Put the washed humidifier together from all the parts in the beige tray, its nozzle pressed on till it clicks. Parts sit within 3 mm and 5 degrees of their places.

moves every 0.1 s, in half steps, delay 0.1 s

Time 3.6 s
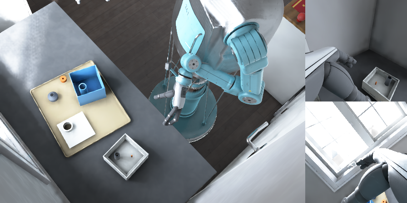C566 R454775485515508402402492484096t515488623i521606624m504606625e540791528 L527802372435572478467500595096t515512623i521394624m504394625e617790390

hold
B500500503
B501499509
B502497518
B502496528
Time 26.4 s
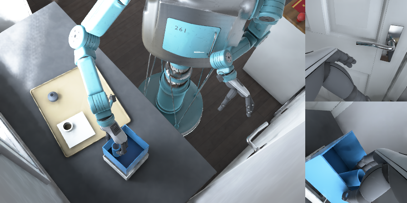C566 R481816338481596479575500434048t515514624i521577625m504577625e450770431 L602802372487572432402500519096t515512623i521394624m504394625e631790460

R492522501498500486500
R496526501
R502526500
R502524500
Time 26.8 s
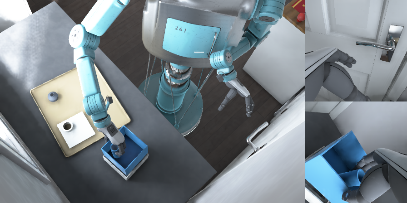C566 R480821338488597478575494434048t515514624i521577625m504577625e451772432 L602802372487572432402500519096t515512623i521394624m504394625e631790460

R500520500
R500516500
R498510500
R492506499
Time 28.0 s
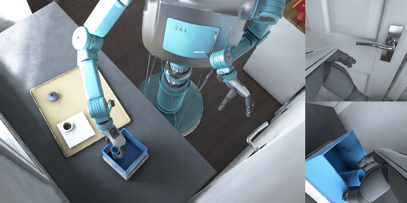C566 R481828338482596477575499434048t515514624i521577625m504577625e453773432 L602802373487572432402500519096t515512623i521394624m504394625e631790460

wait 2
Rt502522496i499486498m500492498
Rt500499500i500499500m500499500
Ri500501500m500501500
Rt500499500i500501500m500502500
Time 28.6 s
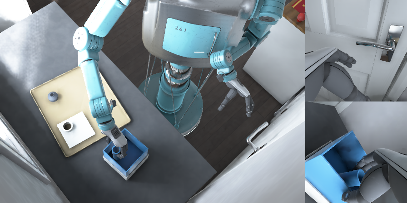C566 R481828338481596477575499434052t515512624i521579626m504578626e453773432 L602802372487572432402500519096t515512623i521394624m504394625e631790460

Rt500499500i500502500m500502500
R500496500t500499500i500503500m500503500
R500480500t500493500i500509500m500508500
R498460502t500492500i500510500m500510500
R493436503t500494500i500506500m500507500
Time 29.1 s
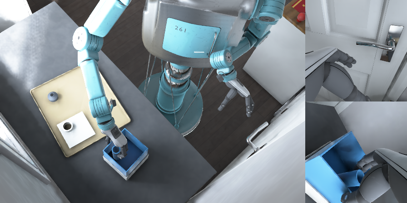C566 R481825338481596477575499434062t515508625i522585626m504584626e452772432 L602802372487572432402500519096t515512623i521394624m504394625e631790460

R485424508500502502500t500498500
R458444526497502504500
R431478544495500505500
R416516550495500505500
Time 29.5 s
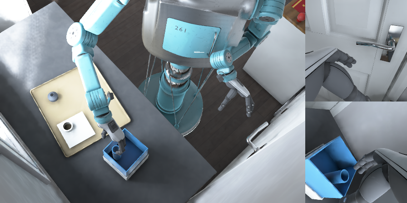C566 R475812342479595476575499433070t515504624i522589626m504589626e444768438 L602802372487572432402500519096t515512623i521394624m504394625e631790460

R416542550495500505500t501501500
R418556548495500505500
R420560549495500505500
R420562547495502505500
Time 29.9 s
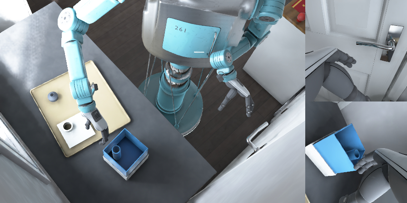C566 R457821353476593472575500434070t515505624i522589626m504589626e437765451 L602802372487572432402500519096t515512623i521394624m504394625e631790460

R420562547493502505500
R422562547493500505500
R422560547495500505500
R423560545495500505500
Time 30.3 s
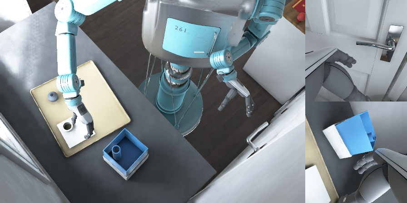C566 R440834363472591468574499433069t515505624i522589626m504589626e435763459 L602802373487572432402500519096t515512623i521394624m504394625e631790460

R427558544495500505500
R444552534497500506500
R465542521497500504500
R484524510
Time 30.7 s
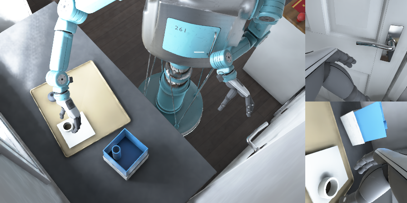C566 R427845371469589466574500433069t515505624i522589626m504589626e439768461 L602802373487572432402500519096t515512623i521394624m504394625e631790460

R495508503500500502500
hold
hold
R502530498t500503500i500498500m500497500
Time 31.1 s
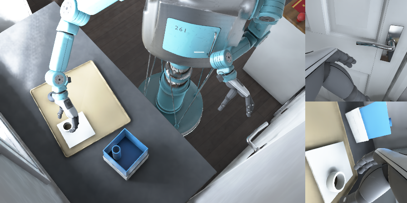C566 R425847372469588465574500433069t515505624i522589626m504589626e439768462 L602802373487572432402500519096t515512623i521394624m504394625e631790460

R502558498t500505500i500496500m500495500
R504558501i500496500
R502538500t500504500i500496500m500495500
R500520500t500504500i500496500m500495500
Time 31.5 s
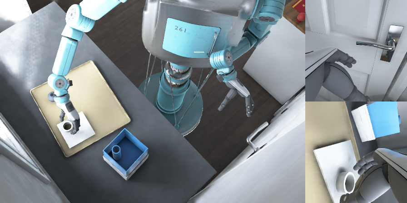C566 R426857372469588465574500433061t516509624i521585626m504585626e446775456 L602802372487572432402500519096t515512623i521394624m504394625e631790460

Rt500504500i500495500m500495500
Rt499504500i500495500m500495500
Rt499504500i500495500m500494500
Rt500504500i500495500m500494500
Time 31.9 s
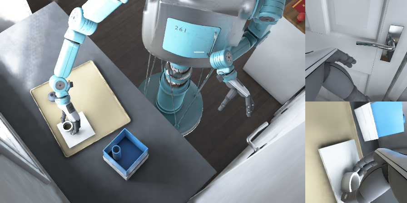C566 R426859372469588465574500433052t515513624i521580626m504579626e446775456 L602802372487572432402500519096t515512623i521394624m504394625e631790460

Rt500499500i500495500m500494500
Ri500495500m500494500
Ri500494500m500494500
Ri500494500m500500499
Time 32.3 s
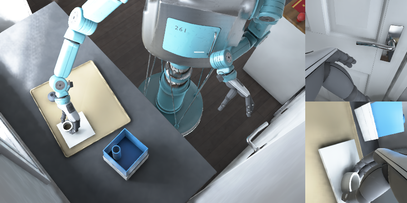C566 R426859372469588465574500433046t515512625i521575626m504572626e446775456 L602802372487572432402500519096t515512623i521394624m504394625e631790460

Ri500494500
Ri500494500
R500500500i500494500m500501500
R500494500t500509499i500495499m500498500
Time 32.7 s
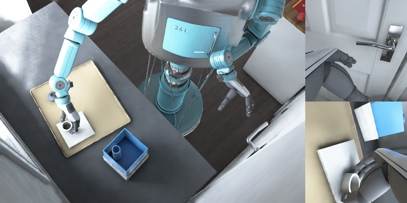C566 R426859372469588465574500433045t515511625i521570626m504572625e446775456 L602802373487572432402500519096t515512623i521394624m504394625e631790460

R498484500t501524496i500488496m500493498
R498464500t503536492i499480493m500489497
R500448500
R502440500t503526495i499482494m501492498
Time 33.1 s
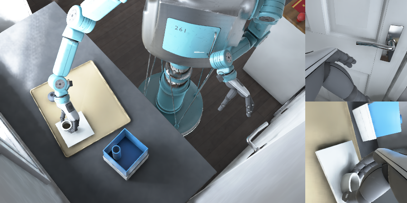C566 R426853372468588466574500433040t515515624i521569626m504571625e442771460 L602802372487572432402500519096t515512623i521394624m504394625e631790460

R502440500t503529493i499480493m501491497
R502462500t503533492i499478493m501490497
R500486500t503535491i499477492
hold
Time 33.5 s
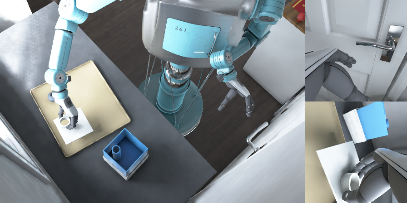C566 R426844372468588466574500433040t515515624i521569625m504570625e437766463 L602802373487572432402500519096t515512623i521394624m504394625e631790460

hold
R502474498e483478504
R509448495500498498500
R522424487500494498500
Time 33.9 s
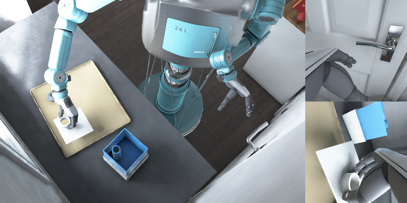C566 R426840372468588465574500433040t515515624i522569625m504570625e434762464 L602802372487572432402500519096t515512623i521394624m504394625e631790460

R539416480502492498500
R553416468502492498500
R564424461502490498500
R573434456501488496500
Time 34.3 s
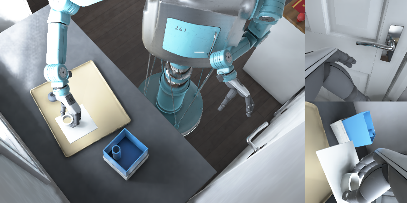C566 R435823366471589465578500437040t515515624i522569625m504570625e430754462 L602802373487572432402500519096t515512623i521394624m504394625e631790460

R580442453501488496500
R584446450503490496500
R584450450502490498500
R584450450502488498500
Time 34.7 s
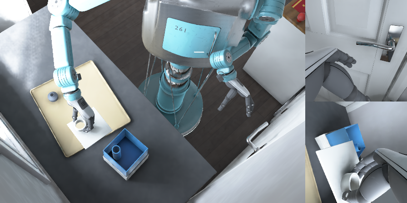C566 R452811356476590464583500444040t515515624i522569625m504570625e432757453 L602802373487572432402500519096t515512623i521394624m504394625e631790460

R584452452503488496500
R584454450501488496500
R587464448501488496500
R584486450502488498500
